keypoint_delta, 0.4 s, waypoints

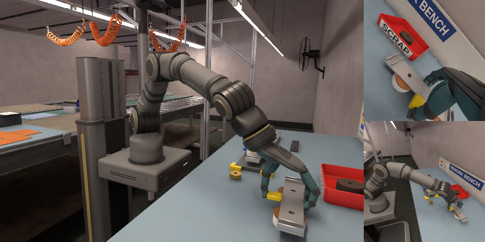R 204 231 408, 0 100 0, 89 0 -46, 60, tips 13 4 104, 18 76 105, 3 77 105. Base. Camera 258, 0 19 98, 100 0 0

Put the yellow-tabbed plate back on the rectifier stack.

R503474510513500493487500507t501523498i499484500m500492500
